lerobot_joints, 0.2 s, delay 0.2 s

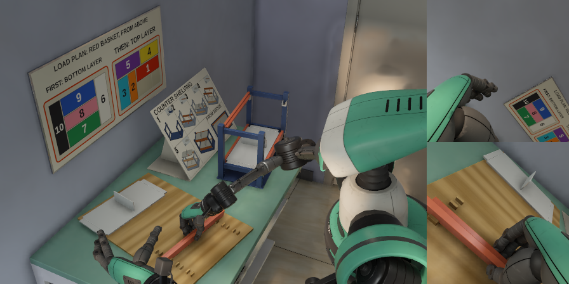R joints 51 49 -58 116 24 -91 80, 507 -197 829, 0 -1 -100, 90 -43 0, 7, tips 15 34 124, 20 58 125, 4 54 125, -12 55 122, -27 54 110. L joints 39 24 9 109 76 -64 66, 573 186 1191, 17 -98 5, -98 -17 6, 96, tips 15 12 123, 21 -106 124, 4 -106 125, -13 -107 122, -28 -104 102. Torso joints 229. Base. Camera 314 899 1886, 9 -84 -54, -99 -10 -2
{"right_j1.pos": 50.8, "right_j2.pos": 49.0, "right_j3.pos": -58.3, "right_j4.pos": 116.2, "right_j5.pos": 24.0, "right_j6.pos": -90.5, "right_j7.pos": 79.9, "right_grip.pos": 8, "right_thumb_x.pos": 15.2, "right_thumb_y.pos": 34.1, "right_thumb_z.pos": 123.9, "right_index_x.pos": 20.4, "right_index_y.pos": 58.4, "right_index_z.pos": 124.7, "right_middle_x.pos": 3.9, "right_middle_y.pos": 54.4, "right_middle_z.pos": 124.9, "right_ring_x.pos": -12.3, "right_ring_y.pos": 55.4, "right_ring_z.pos": 121.5, "right_little_x.pos": -27.4, "right_little_y.pos": 54.1, "right_little_z.pos": 109.5, "left_j1.pos": 38.9, "left_j2.pos": 24.0, "left_j3.pos": 9.2, "left_j4.pos": 108.8, "left_j5.pos": 76.1, "left_j6.pos": -63.6, "left_j7.pos": 65.5, "left_grip.pos": 100, "left_thumb_x.pos": 15.1, "left_thumb_y.pos": 12.0, "left_thumb_z.pos": 123.1, "left_index_x.pos": 21.1, "left_index_y.pos": -105.6, "left_index_z.pos": 124.2, "left_middle_x.pos": 4.0, "left_middle_y.pos": -106.2, "left_middle_z.pos": 125.3, "left_ring_x.pos": -12.6, "left_ring_y.pos": -106.9, "left_ring_z.pos": 121.5, "left_little_x.pos": -28.1, "left_little_y.pos": -104.4, "left_little_z.pos": 102.2, "t1.pos": 229.3, "forward.pos": 0.0, "left.pos": 0.0, "turn_left.pos": 0.0}

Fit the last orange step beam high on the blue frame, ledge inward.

{"right_j1.pos": 53.2, "right_j2.pos": 49.2, "right_j3.pos": -55.7, "right_j4.pos": 118.4, "right_j5.pos": 27.0, "right_j6.pos": -94.5, "right_j7.pos": 78.4, "right_grip.pos": 0, "right_thumb_x.pos": 15.8, "right_thumb_y.pos": 45.6, "right_thumb_z.pos": 120.4, "right_index_x.pos": 20.4, "right_index_y.pos": 53.3, "right_index_z.pos": 123.6, "right_middle_x.pos": 4.2, "right_middle_y.pos": 50.7, "right_middle_z.pos": 123.4, "right_ring_x.pos": -12.6, "right_ring_y.pos": 54.5, "right_ring_z.pos": 121.4, "right_little_x.pos": -27.6, "right_little_y.pos": 53.7, "right_little_z.pos": 109.3, "left_j1.pos": 38.9, "left_j2.pos": 24.0, "left_j3.pos": 9.3, "left_j4.pos": 108.7, "left_j5.pos": 76.1, "left_j6.pos": -63.6, "left_j7.pos": 65.5, "left_grip.pos": 100, "left_thumb_x.pos": 15.1, "left_thumb_y.pos": 12.0, "left_thumb_z.pos": 123.1, "left_index_x.pos": 21.1, "left_index_y.pos": -105.6, "left_index_z.pos": 124.2, "left_middle_x.pos": 4.0, "left_middle_y.pos": -106.2, "left_middle_z.pos": 125.3, "left_ring_x.pos": -12.6, "left_ring_y.pos": -106.9, "left_ring_z.pos": 121.5, "left_little_x.pos": -28.1, "left_little_y.pos": -104.4, "left_little_z.pos": 102.2, "t1.pos": 229.4, "forward.pos": 0.1, "left.pos": 0.1, "turn_left.pos": 0.0}
